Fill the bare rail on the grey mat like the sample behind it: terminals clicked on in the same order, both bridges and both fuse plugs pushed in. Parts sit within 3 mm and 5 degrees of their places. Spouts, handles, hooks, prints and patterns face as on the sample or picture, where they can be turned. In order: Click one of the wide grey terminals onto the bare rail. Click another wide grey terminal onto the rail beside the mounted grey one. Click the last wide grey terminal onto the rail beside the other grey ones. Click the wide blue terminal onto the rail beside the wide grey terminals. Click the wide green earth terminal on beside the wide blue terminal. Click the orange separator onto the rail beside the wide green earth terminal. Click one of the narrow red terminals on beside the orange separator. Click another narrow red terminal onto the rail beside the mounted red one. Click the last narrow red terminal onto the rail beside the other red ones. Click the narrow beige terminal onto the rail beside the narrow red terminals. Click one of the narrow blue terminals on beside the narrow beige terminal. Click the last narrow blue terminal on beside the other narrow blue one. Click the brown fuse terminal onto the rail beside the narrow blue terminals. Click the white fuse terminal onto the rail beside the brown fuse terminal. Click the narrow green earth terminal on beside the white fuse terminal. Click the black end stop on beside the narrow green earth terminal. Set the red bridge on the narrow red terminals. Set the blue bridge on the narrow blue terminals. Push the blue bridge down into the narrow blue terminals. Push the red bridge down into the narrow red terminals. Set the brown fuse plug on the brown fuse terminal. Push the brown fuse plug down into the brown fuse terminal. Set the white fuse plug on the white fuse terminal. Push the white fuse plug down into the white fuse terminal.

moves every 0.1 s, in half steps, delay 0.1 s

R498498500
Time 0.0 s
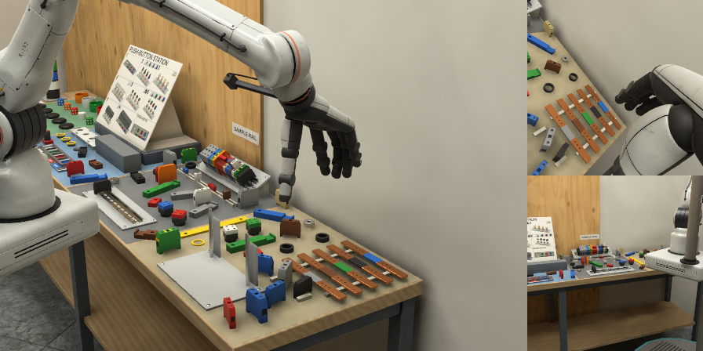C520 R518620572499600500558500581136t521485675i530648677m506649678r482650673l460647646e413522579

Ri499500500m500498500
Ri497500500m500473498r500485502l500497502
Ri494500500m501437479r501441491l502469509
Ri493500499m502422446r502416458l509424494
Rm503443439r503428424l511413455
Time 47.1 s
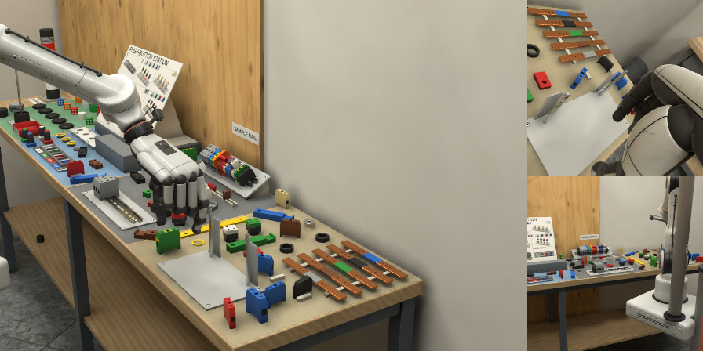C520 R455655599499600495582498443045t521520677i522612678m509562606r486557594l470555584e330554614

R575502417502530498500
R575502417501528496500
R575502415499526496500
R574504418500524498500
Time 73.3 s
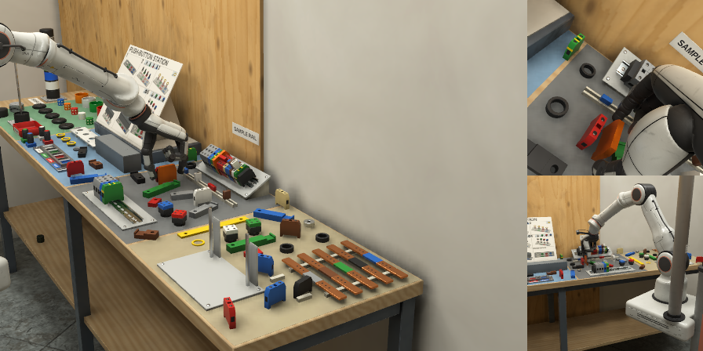C520 R430676745500600500586500552038t521525677i522608678m509562605r486557594l470556584e344567652

Rt500504500i500495500
Rt500504500i500495500
Rt500504500i500495500
Rt500499500i500499500
Rt501509498i501490498m500500499r500500498l500500499
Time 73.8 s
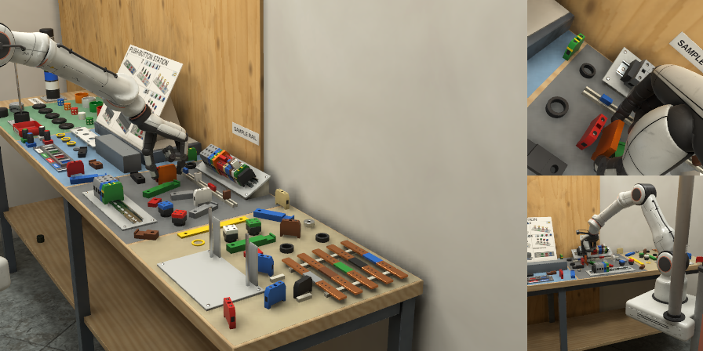C520 R430676745500600500586500552033t521529677i522604678m509562605r486557594l470556584e344567652

Rt502520496i502480496m500500495r500500496l500500496
R500496498t502528493i503473493r500500496l501500496
R500482498t502527494m500500495r500500496l501501496
R500464498t502528494i503473493m500500496r500500496l501501496
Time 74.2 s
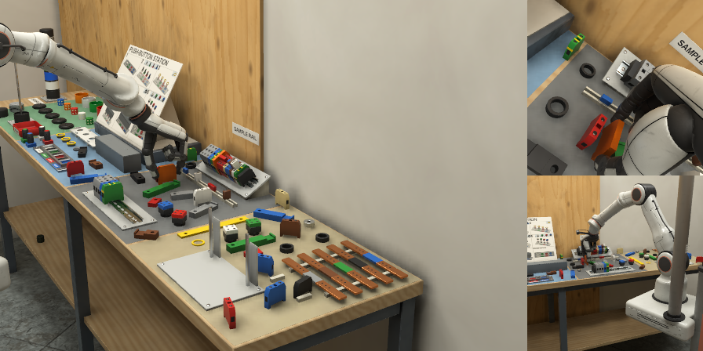C520 R430676745500600500586500552030t522531676i522602678m509562600r486557590l470556581e344567652

R497440495m500500496r500501496
R490424484m500500496r500501496l500501497
R477420462m500500496r500501496l500501497
R466430440m500500496r500501496l500501497
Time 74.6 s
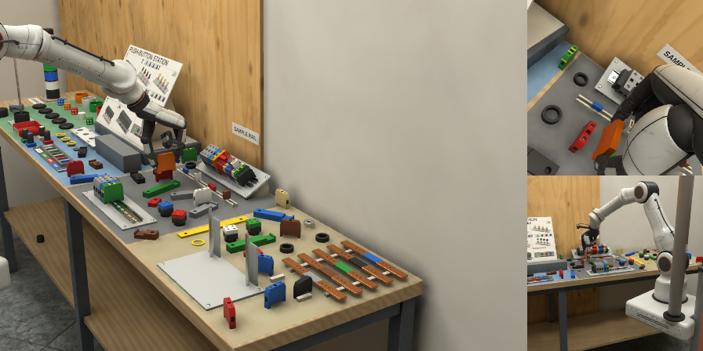C520 R428663743501600501586499552030t522531676i522602678m509562595r486558585l470557577e338562646

R456450424498498502500m500500496r500501496l500501497
R449472413
R447490410m500501497r499502498l500501498
R444498406496500501500
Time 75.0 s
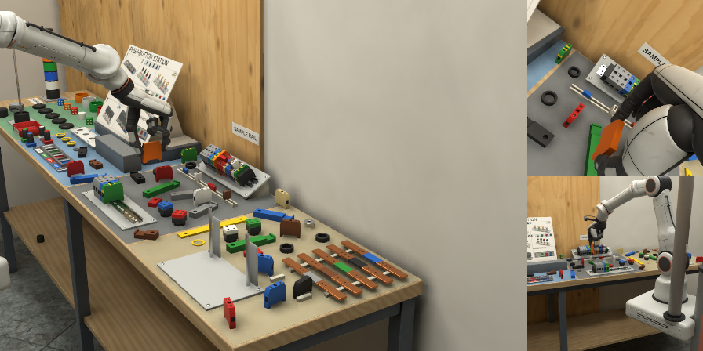C520 R418654726501600501585499552030t522531676i522602678m509562591r486559581l469559573e326555630

R444504406
R445512410m500501499r500502499
R447530422
R453546437496498501500
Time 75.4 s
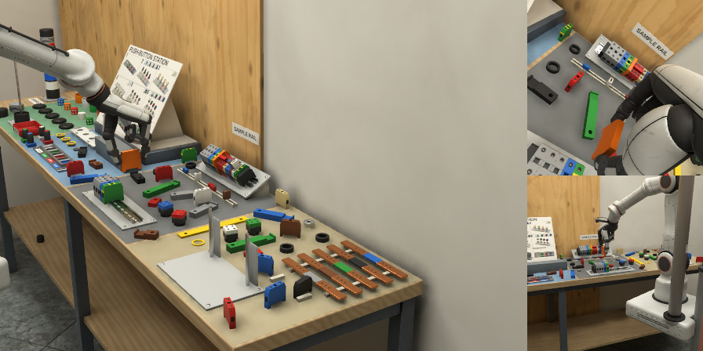C520 R406656707501600500585499552030t522531676i522602678m509564589r486561580l469559572e314552616

R465558463
R478558486
R487548499498500502500
R492532502
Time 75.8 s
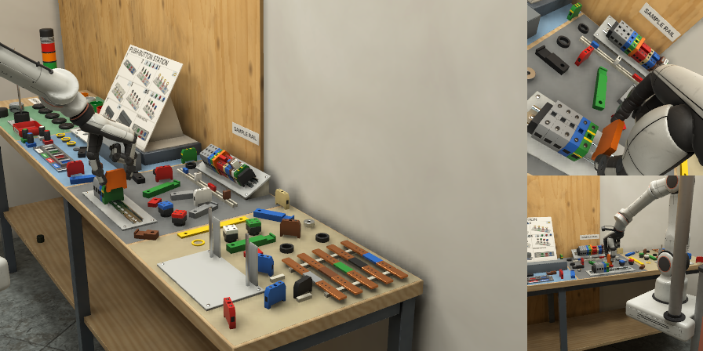C520 R400667701501600499585500553031t522531676i522602678m509564589r486561579l469559572e313552615

R497514503
hold
hold
hold
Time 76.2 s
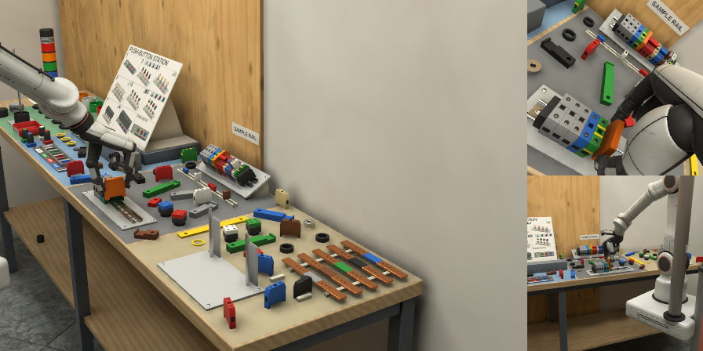C520 R399670701500600499585500553031t522531676i522602678m509564589r486561579l469559572e314552617

R498502502
R497506505502500502500
R497510503
R498510500502502502500
R498510502
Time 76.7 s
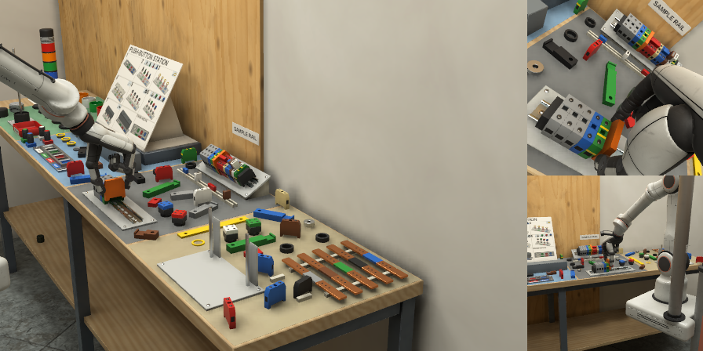C520 R399672702499600500585500552031t522531676i522602678m509564589r486561579l469559572e315552618

R498510502
R496514501
R498516500
R498518500
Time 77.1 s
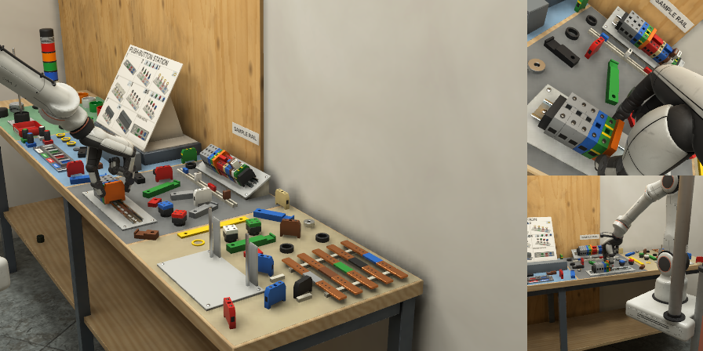C520 R398675703499600500585500552030t521531676i522602678m509564589r486561579l469559572e316552619

R498520498
R500518498500500500500
hold
hold
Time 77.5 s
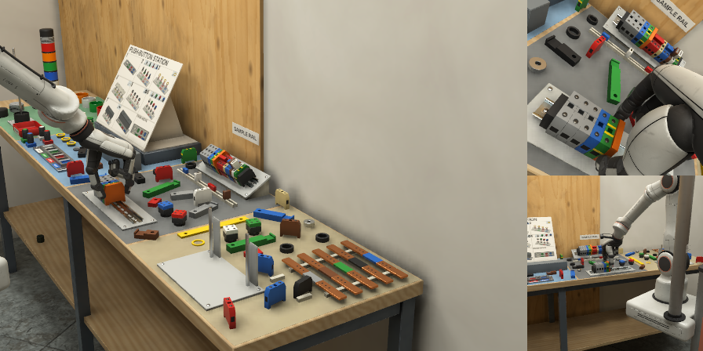C520 R398675703500600501585499552030t520531676i521601678m509564589r486561579l469559572e316552619

R500506498
R501498496
R501494496
R500492498
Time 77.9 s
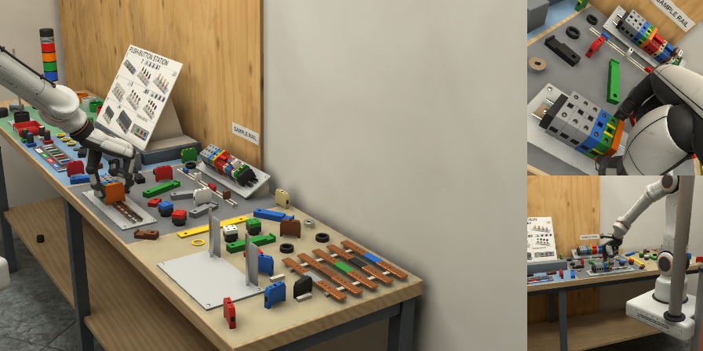C520 R398675703500600501585500552031t521531676i522602678m509564589r486561579l469559572e316552619

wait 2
R500496498t501514497i501486497
Rt500501500i500500501
R500482498t500499500i500501500
R498462502t500498500i500501500
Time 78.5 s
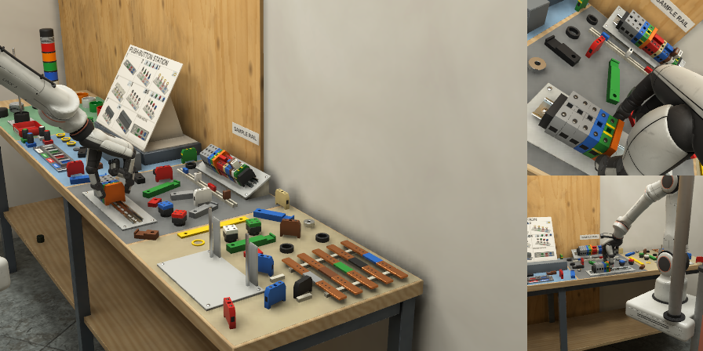C520 R398675703500600501585500552032t521530677i522604679m509564589r486561579l469559572e315552618

R489440517t500498500i500501499
R475430534t500498500i500502500
R458442559t500494500i500506500m500498507r500497504l501498505
R444462580498498500500t501495500m500497510r500498504l500498504
